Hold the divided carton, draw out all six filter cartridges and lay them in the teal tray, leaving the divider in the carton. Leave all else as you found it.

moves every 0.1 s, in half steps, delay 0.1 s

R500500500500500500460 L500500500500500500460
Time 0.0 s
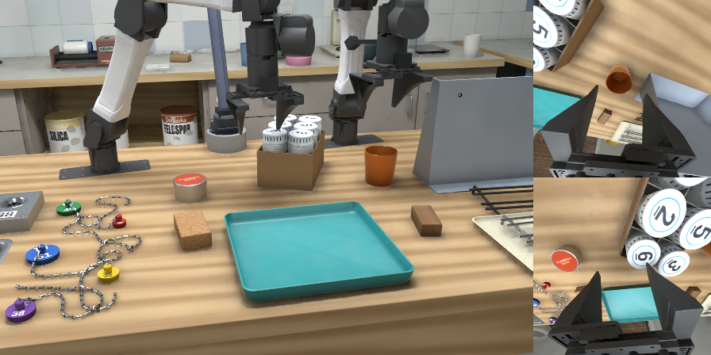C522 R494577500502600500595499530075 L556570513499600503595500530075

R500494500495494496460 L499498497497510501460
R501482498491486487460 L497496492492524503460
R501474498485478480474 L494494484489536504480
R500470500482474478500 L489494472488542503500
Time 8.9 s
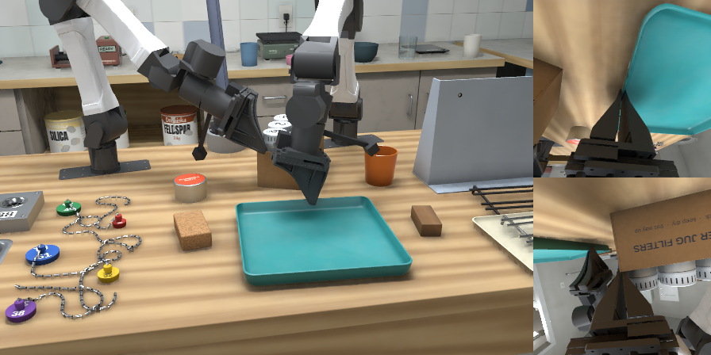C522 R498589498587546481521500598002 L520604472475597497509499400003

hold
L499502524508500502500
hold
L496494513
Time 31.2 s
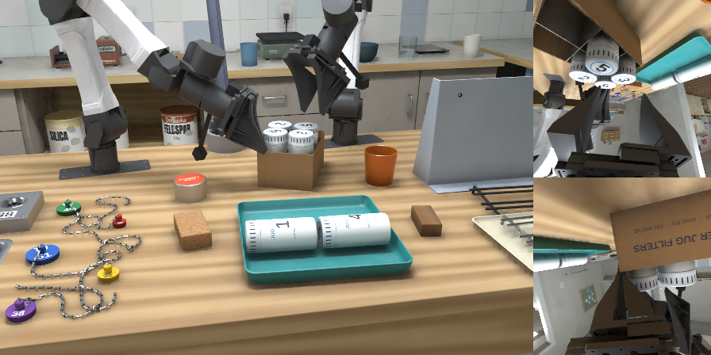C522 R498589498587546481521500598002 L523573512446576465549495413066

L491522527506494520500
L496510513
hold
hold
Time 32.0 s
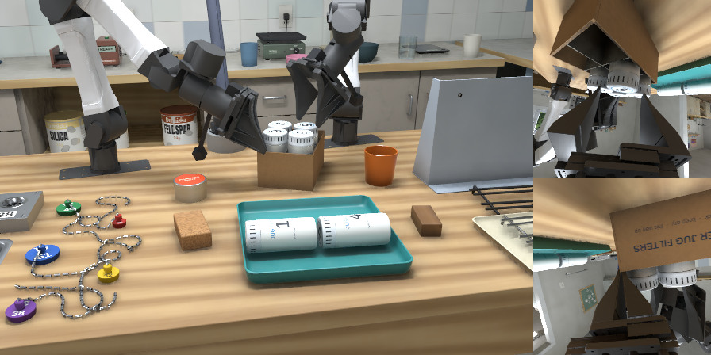C522 R498589498587546481521500598002 L520581516438571466551503414066

L491532496
L491530496
L495522497
hold
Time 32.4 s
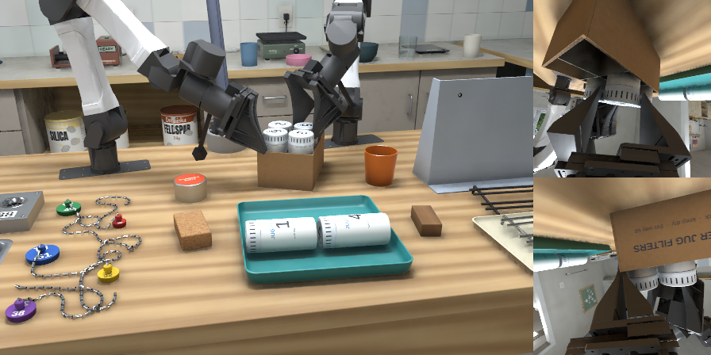C522 R498589498587546481521500598002 L519585515438571466551503414066

hold
L500502500500500500482
hold
L497504501
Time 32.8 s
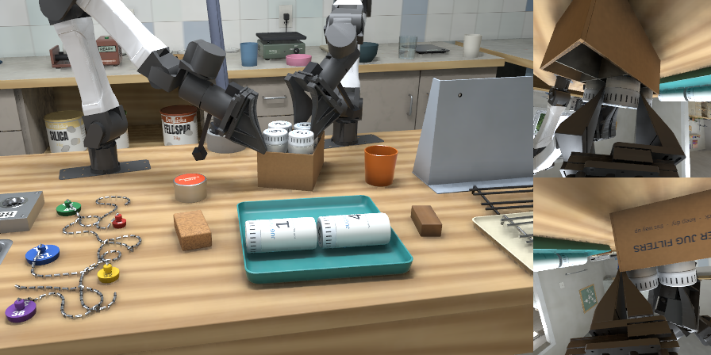C522 R498589498587546481521500598002 L519586515438571465551502414051

hold
hold
L500504500500498500496
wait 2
L500480500
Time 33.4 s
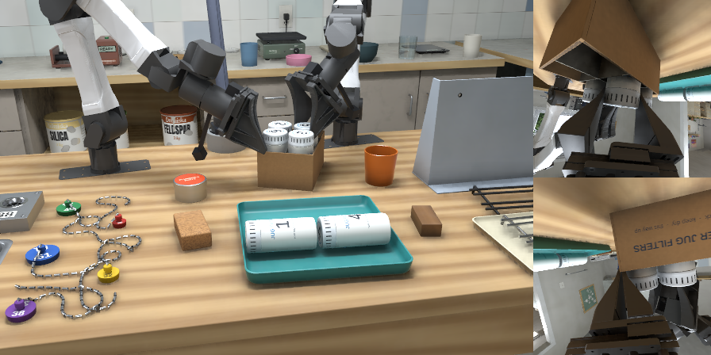C522 R498589498587546481521500598002 L519586515438570465551503414051

L500456500
L499432497
L499422497500500500500
L499418497
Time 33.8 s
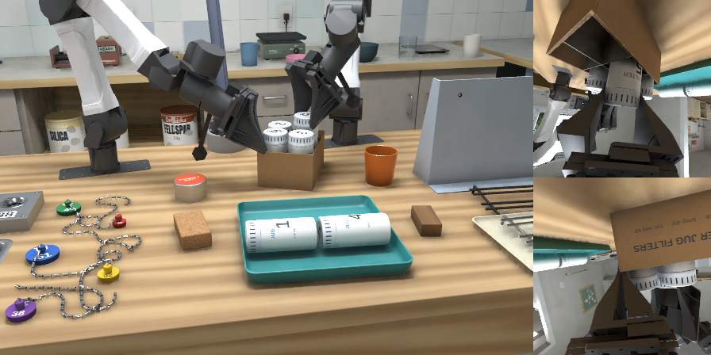C522 R498589498587546481521500598002 L519576515438571466552503414051

L502418496498502499500
L519424489495506491500
L536432475495510482500
L544440441494514475500
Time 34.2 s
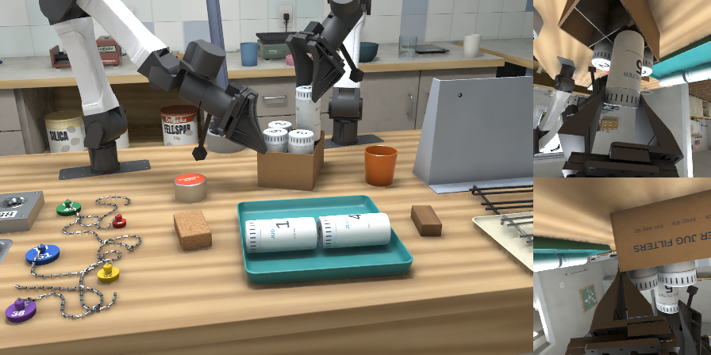C522 R498589498587546481521500598002 L522563513441574468549500413051

L540446408493516472500
L527464384493518474500
L514484374492518476500
L502504372493516477500
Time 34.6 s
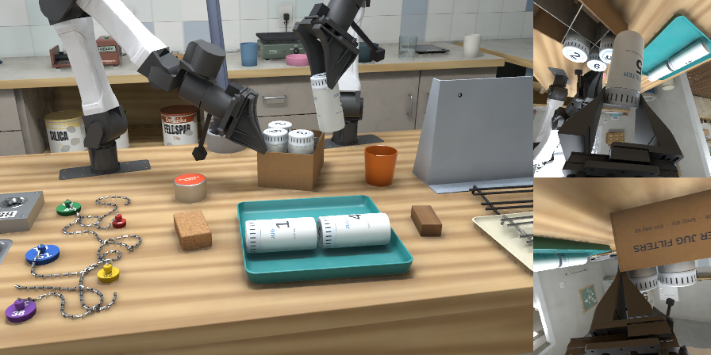C522 R498589498587546481521500598002 L527556495451583471538490408051

L493518372494514480500
L480532377494514480500
L470542383494516480500
L461552392494516480500
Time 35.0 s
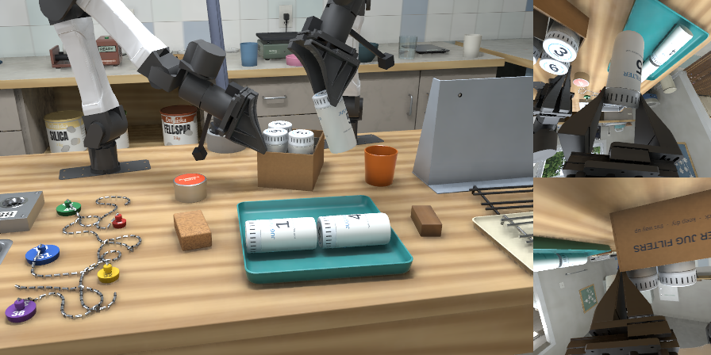C522 R498589498587546481521500598002 L525562472461588473528484405051

L455558400494516480500
L450562411494514480500
L446560423492514480500
L449548444491514482500
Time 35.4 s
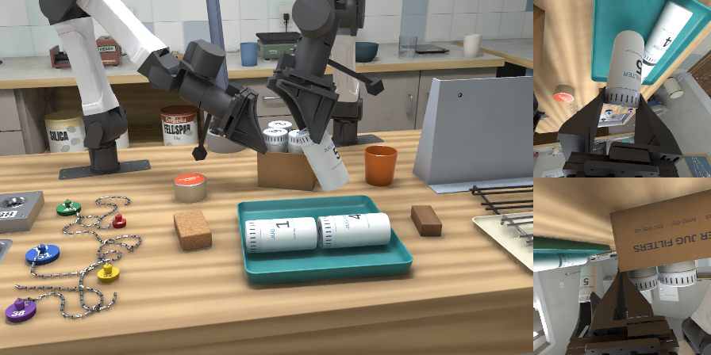C522 R498589498587546481521500598002 L516574457471592475517479404051

L456532463492512485500
L471514477
L485502484
hold
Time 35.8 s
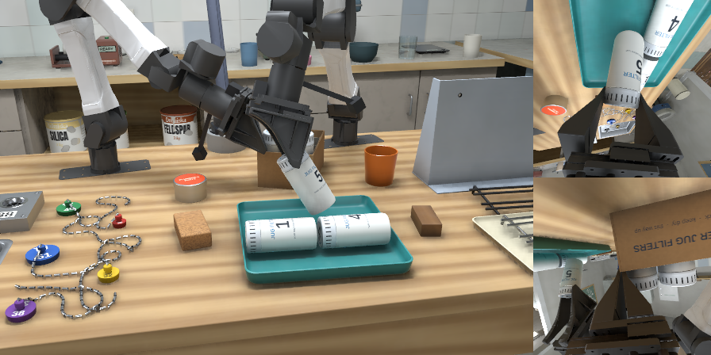C522 R498589498587546481521500598002 L511579453476594475511477403051

hold
L489506490496502498500
L481518489
L479524483495500496500
L483518481
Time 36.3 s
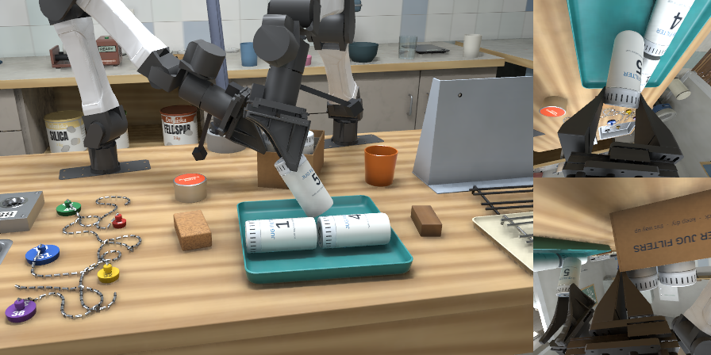C522 R498589498587546481521500598002 L509582452476594475510477403051

L489512477
L495502473
L495496473
L498492472
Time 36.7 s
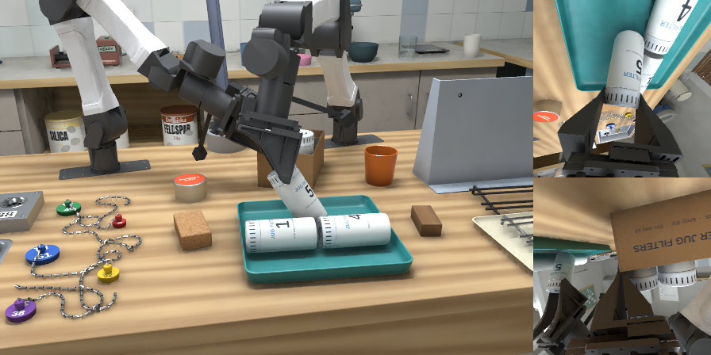C522 R498589498587546481521500598002 L507585449478594475510477403051

L500490467496500500500
L503488470
L503490479
hold
